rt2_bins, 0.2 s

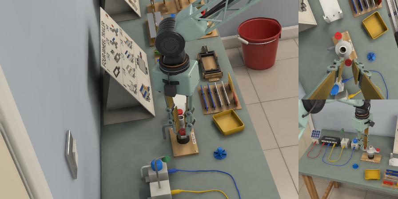R 1005 -208 118, 0 0 -100, -88 47 0, 29. Camera 1065 984 1196, 2 -78 -62, -99 8 -14

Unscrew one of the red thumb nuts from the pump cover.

0 128 128 128 128 128 65 214
